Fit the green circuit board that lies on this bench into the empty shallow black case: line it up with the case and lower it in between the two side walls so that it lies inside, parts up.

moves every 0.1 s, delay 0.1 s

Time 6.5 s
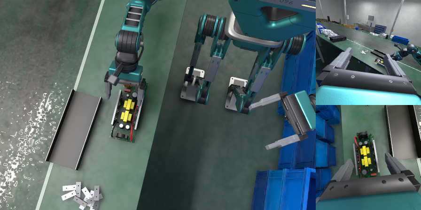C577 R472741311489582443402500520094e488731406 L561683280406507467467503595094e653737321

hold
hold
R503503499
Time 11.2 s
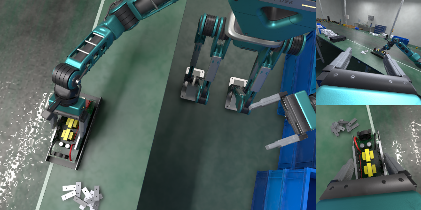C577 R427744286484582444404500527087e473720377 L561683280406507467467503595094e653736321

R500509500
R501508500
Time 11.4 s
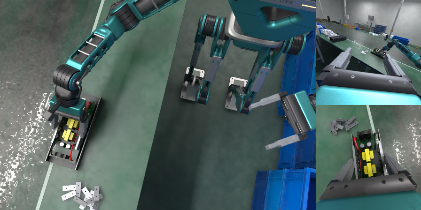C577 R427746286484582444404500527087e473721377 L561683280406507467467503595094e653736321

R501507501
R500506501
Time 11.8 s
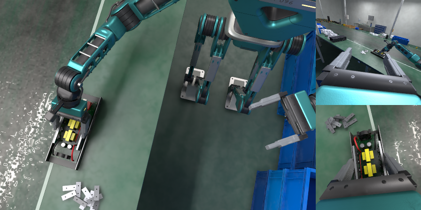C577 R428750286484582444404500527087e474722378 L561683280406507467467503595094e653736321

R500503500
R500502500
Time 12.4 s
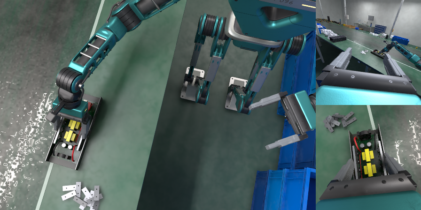C577 R427751286484582445404499527087e474722378 L561683280406507467467503595094e653736321

hold
hold
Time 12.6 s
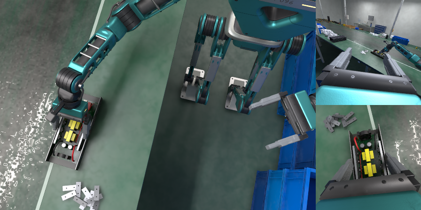C577 R427751286484582445404500527094e474722378 L561683280406507467467503595094e653737321

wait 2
R500496501
R501491501
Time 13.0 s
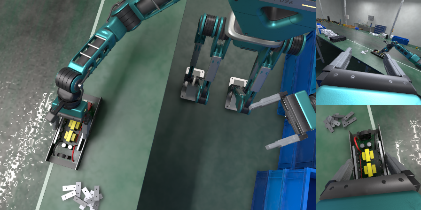C577 R427750286484582445404500527094e474722378 L561683280406507467467503595094e653737321

R502480504
R503469508e495495505
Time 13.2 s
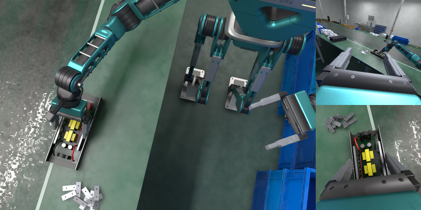C577 R428748287484582445404500527094e473721379 L561683280406507467467503595094e653737321

R504463515e494494509
R506462520e493493514
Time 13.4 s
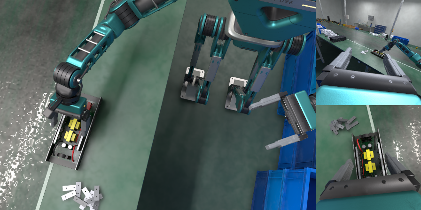C577 R429738290484582444404500528094e472720380 L561683280406507467467503595094e653737321

R507468521e494493514
R505475518
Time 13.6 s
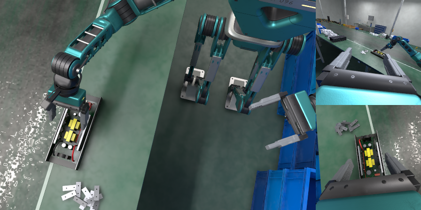C577 R430730295484582444404500528094e470718384 L561683280406507467467503595094e653737321

R503485511
R502493505
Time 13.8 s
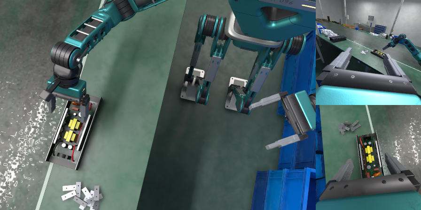C577 R431727297484582444404500528094e470717385 L561683280406507467467503595094e653737321

hold
hold
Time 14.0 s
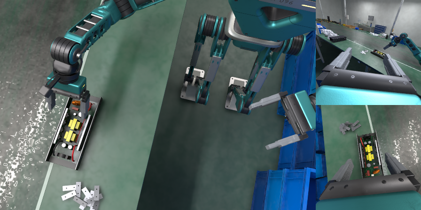C577 R431726298484582445404500528094e469717386 L561683280406507467467503595094e653737321

hold
hold
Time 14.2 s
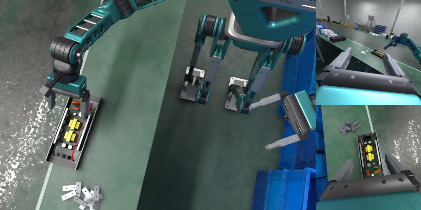C577 R431726298484582445404500528094e469717386 L561683280406507467467503595094e653737321

hold
hold
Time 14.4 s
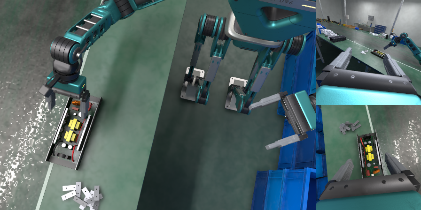C577 R431726298484582445404500528094e469717386 L561683280406507467467503595094e653737321

hold
hold
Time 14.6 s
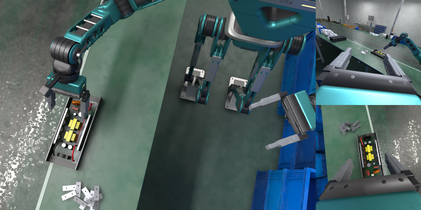C577 R431726298484582445404500528094e469717386 L561683280406507467467503595094e653737321

hold
hold
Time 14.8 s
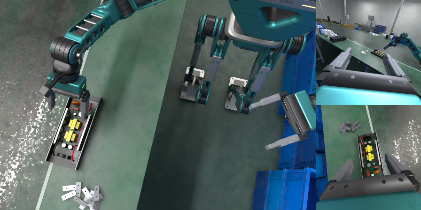C577 R431726298484582445404500528094e469717386 L561683280406507467467503595094e653737321

done
